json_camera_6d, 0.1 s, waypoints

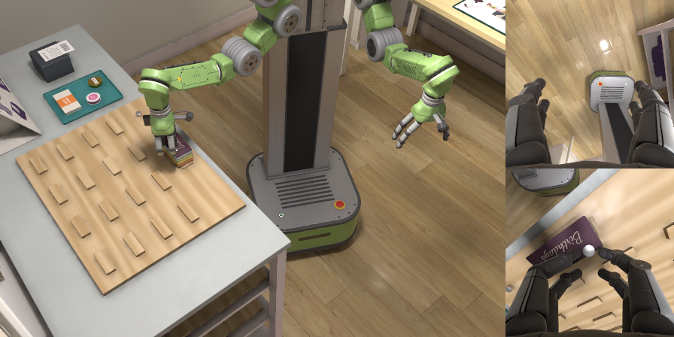R -258 -65 1633, 2 65 76, 9 76 -65, 25, tips 18 -21 147, 18 20 146, -18 20 146, -18 -20 147. L 511 -97 1631, 2 65 76, -98 16 -11, 126, tips 18 74 147, 18 -74 147, -18 -74 147, -18 74 147. Base. Camera 1285, -2 -65 -76
{"right": {"position": [-0.258, -0.065, 1.633], "rotation": [0.996, -0.081, 0.038, 0.086, 0.759, -0.646], "gripper": 0.025, "thumb": [0.018, -0.021, 0.147], "index": [0.018, 0.020, 0.146], "middle": [-0.018, 0.020, 0.146], "ring": [-0.018, -0.020, 0.147]}, "left": {"position": [0.511, -0.097, 1.631], "rotation": [0.195, 0.744, -0.639, -0.980, 0.162, -0.112], "gripper": 0.126, "thumb": [0.018, 0.074, 0.147], "index": [0.018, -0.074, 0.147], "middle": [-0.018, -0.074, 0.147], "ring": [-0.018, 0.074, 0.147]}, "base": [0.000, 0.000, 0.000]}

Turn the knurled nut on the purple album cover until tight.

{"right": {"position": [-0.250, -0.056, 1.624], "rotation": [0.562, -0.638, 0.526, 0.827, 0.418, -0.377], "gripper": 0.026, "thumb": [0.018, -0.021, 0.147], "index": [0.018, 0.021, 0.146], "middle": [-0.018, 0.020, 0.147], "ring": [-0.018, -0.020, 0.147]}, "left": {"position": [0.510, -0.097, 1.631], "rotation": [0.195, 0.743, -0.640, -0.981, 0.161, -0.112], "gripper": 0.126, "thumb": [0.018, 0.074, 0.147], "index": [0.018, -0.074, 0.147], "middle": [-0.018, -0.074, 0.147], "ring": [-0.018, 0.074, 0.147]}, "base": [0.000, -0.001, 0.000]}
